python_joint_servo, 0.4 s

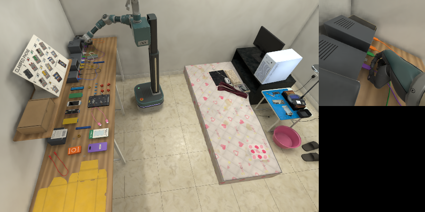R joints 84 38 -120 56 -116 71 -41, 653 -433 22, 26 -6 -96, -19 -98 1, 0, tips 17 37 106, 21 53 109, 7 44 67, -10 42 60, -22 40 55. Torso joints 703. Base. Camera 259 1647 1305, -15 -58 -80, -97 26 -1
arm.servo_j([1.462, 0.670, -2.094, 0.972, -2.033, 1.241, -0.714])
arm.gripper.move(0.000)
arm.move_thumb(0.017, 0.037, 0.106)
arm.move_index(0.021, 0.053, 0.109)
arm.move_middle(0.007, 0.044, 0.067)
arm.move_ring(-0.010, 0.042, 0.060)
arm.move_little(-0.022, 0.040, 0.055)
torso.move(0.703)
base.move(0.000, 0.000, 0.000)

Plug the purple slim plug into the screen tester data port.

arm.servo_j([1.461, 0.663, -2.090, 0.959, -2.034, 1.237, -0.718])
arm.move_thumb(0.018, 0.043, 0.103)
arm.move_index(0.020, 0.046, 0.104)
arm.move_middle(0.007, 0.044, 0.068)
arm.move_ring(-0.010, 0.042, 0.061)
arm.move_little(-0.021, 0.040, 0.055)
base.move(0.000, 0.000, 0.001)
